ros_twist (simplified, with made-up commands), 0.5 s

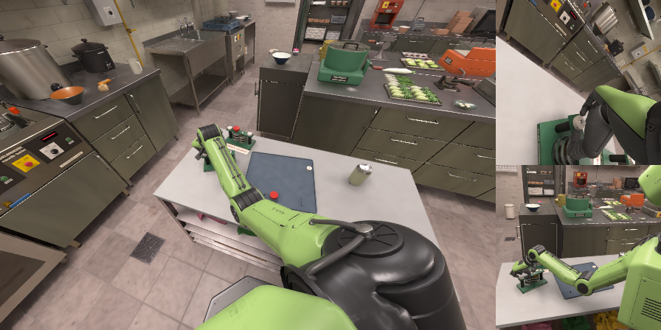R 704 -128 75, 12 -24 -96, 90 43 0, 18, tips 17 24 107, 17 70 108, 7 44 74, -10 40 66. Head -28 49. Camera 119 -37 633, 58 -31 -75, -48 -88 0

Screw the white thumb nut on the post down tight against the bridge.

twist: {linear: {x: 0.002, y: 0.001, z: 0.001}, angular: {x: -0.31, y: -0.20, z: 0.39}}
gripper: {position: 0.010}
thumb: {thumb_x: -0.001, thumb_y: 0.009, thumb_z: -0.002}
index: {index_x: 0.002, index_y: -0.014, index_z: 0.000}
middle: {middle_x: 0.000, middle_y: 0.000, middle_z: 0.000}
ring: {ring_x: 0.000, ring_y: 0.000, ring_z: 0.000}
head: {pan: 0.00, tilt: 0.00}
